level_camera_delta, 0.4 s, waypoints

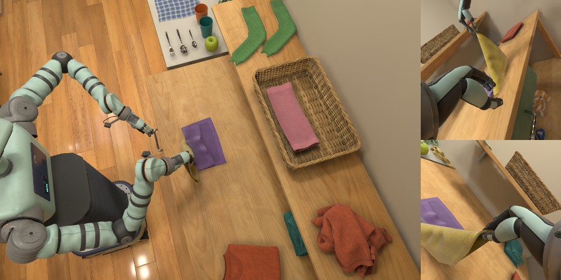R -123 1087 358, 21 97 12, 85 -24 46, 0, tips 13 32 105, 18 40 105, 7 44 107. L -327 1216 536, 27 95 -13, -86 30 41, 28, tips 12 -19 105, 18 -59 105, 4 -60 106. Base. Camera 2130, -3 93 38, 100 4 0

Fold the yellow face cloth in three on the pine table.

R488493501499500499500t504529486i497483491m497488493 L489496500500500499501t500500500i500500500 B436514501
